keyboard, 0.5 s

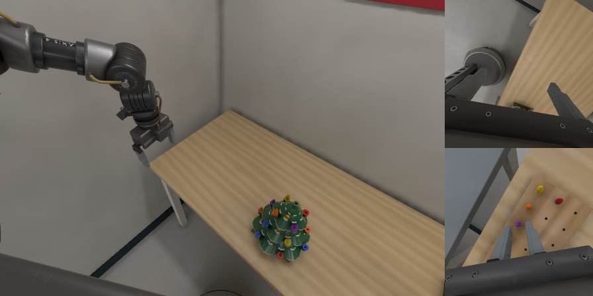R 729 742 -98, 1 94 -34, -100 0 -3, 25. L -207 476 422, 0 100 0, 52 0 85, 110. Base. Camera 814, 0 74 67, 100 0 0

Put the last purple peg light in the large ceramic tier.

R> d2 f1 s1
